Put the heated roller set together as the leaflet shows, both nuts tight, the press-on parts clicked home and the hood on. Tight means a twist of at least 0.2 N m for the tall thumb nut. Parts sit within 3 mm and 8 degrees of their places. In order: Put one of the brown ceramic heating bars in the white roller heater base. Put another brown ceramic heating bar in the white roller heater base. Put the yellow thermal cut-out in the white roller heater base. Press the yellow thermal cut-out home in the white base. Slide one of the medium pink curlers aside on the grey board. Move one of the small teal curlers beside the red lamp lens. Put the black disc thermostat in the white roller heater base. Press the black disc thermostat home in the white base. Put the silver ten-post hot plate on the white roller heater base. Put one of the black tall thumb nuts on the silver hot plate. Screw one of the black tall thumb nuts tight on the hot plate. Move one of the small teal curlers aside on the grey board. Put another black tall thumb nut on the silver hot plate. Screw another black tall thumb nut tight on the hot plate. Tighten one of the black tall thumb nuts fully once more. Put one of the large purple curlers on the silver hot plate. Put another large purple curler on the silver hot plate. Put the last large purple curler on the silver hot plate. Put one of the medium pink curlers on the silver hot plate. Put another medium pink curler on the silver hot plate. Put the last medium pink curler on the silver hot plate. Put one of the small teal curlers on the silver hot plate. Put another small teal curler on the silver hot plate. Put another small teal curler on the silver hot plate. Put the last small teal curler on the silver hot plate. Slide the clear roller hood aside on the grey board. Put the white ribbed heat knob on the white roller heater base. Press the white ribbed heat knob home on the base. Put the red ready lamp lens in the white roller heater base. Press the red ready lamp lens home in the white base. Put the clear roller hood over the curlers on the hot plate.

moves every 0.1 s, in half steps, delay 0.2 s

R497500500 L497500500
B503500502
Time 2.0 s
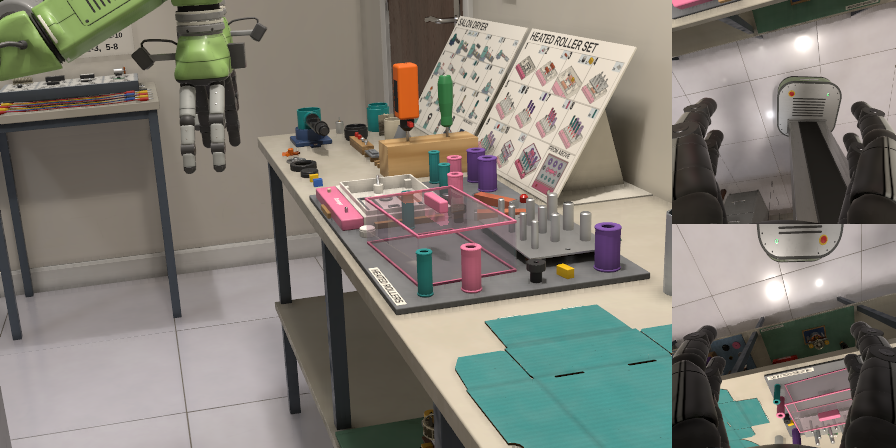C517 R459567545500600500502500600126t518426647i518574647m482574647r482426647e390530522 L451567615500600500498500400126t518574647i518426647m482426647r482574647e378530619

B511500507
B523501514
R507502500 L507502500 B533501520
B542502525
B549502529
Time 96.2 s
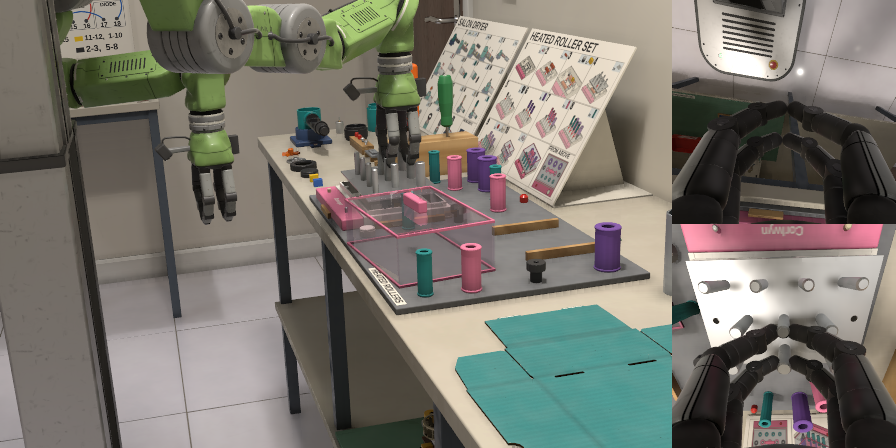C517 R524597646500600501477499597006t519489646i518511645m482512645r482488646e481536581 L444613628500600500465500594002t518511644i518494645m482489644r482508644e367547631

Lt500472482i500537469m500538471r500463470
Lt500479487i500529478m500530479r500471479
Lt500486492i500521486m500521487r500479487
Lt500493496i500513493m500512494r500488494
R499496496 Lt500500499i500503499m500503499r500497499
Lt500506502i500495503m500495503r500506503
Lm500495502
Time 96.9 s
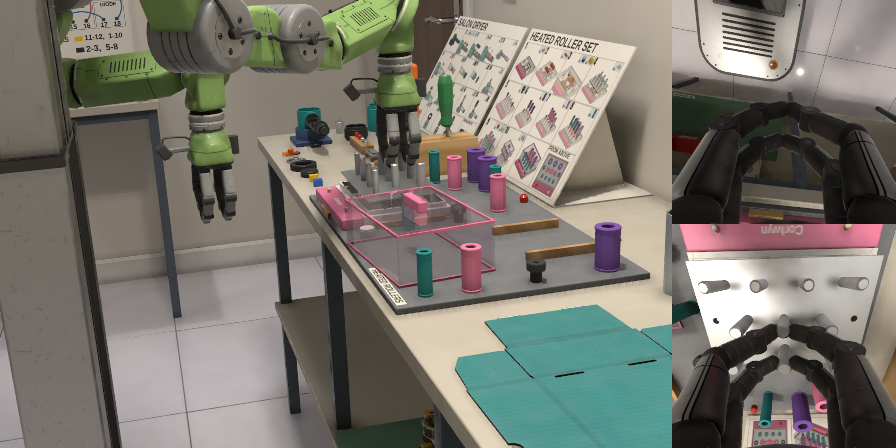C517 R524597646500600501477499597006t519489646i518511645m482512645r482488646e481536581 L444613628500600500465500594000t518508642i518497643m482493642r482504642e367547630

hold
Lt500489495i500514492m500514493r500486493
Lt500476487i500531478m500532480r500469479
Lt500472482i500537469m500538471r500463470
Lt500480488i500528479m500529480r500472480
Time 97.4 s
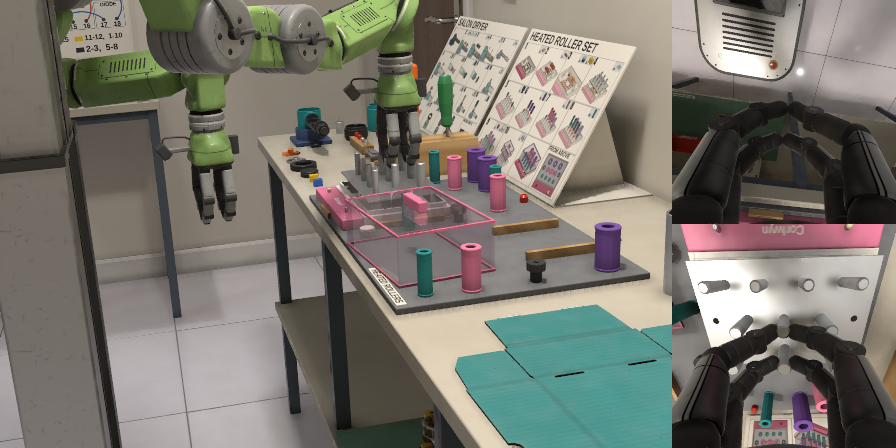C517 R524597646500600501477499597006t519489646i518511645m482512645r482488646e481537580 L444613628500600500465500594000t518508642i518498643m482494642r482504642e367547630

Lt500487492i500520486m500520487r500480487
Lt500494496i500512493m500511494r500489494
Lt500501500i500502499m500502499r500498499
Lt500506502i500495503m500495503r500506503
Li500495503
hold
Lt500488495i500515491m500516491r500484491
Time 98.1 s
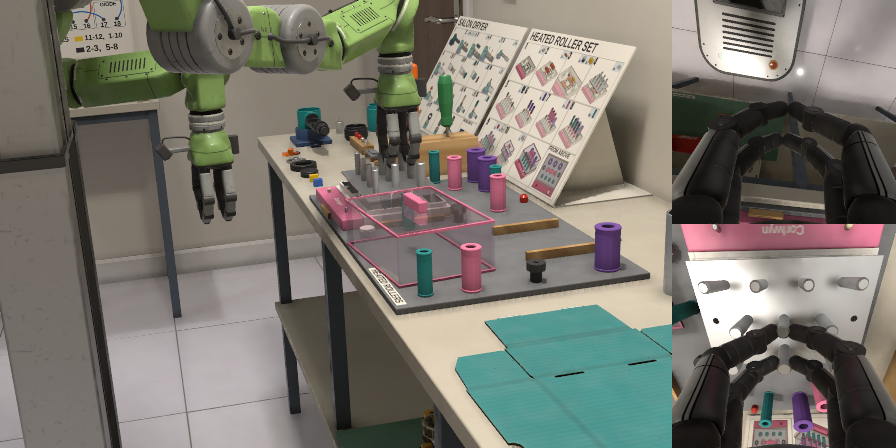C517 R524597646500600501477499597006t519489646i518511645m482512645r482488646e481537580 L444613628500600500465500594002t518512643i518494645m482490644r482508644e367547630

Lt500475487i500533477m500533478r500467478
Lt500472482i500536469m500537470r500463470
Lt500480488i500528479m500529480r500472480
Lt500487493i500520487m500520488r500480488
Lt500494497i500512494m500512494r500489495
Lt500501500i500502499m500502499r500498500
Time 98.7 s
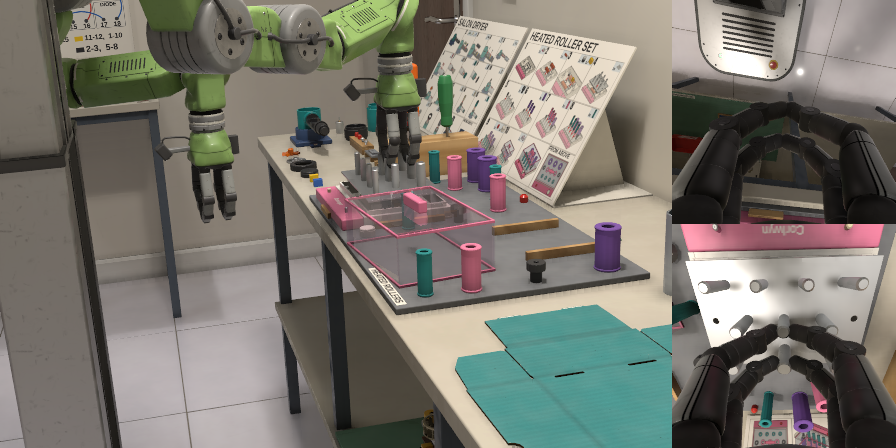C517 R524597646500600501477499597006t519489646i518511645m482512645r482488646e481537580 L444613628500600500465500594000t518507642i518497643m482493642r482504642e367547630

Lt500506502i500495503m500495503r500506503
Li500495503
Li500496502
Lt500488495i500516491m500516491r500484491
Lt500475486i500533476m500533477r500467477
R498500497 Lt500472482i500536469m500537470r500463470
